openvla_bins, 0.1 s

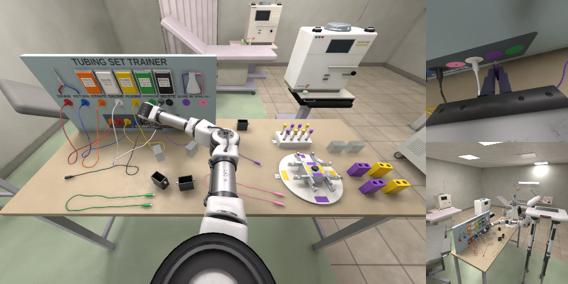R -266 -94 860, 1 13 99, 100 1 -2, 10. Base. Head 0 45. Camera 627, 0 -71 -71

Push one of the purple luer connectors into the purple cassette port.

128 126 130 128 128 128 0 128 128 128 128 128
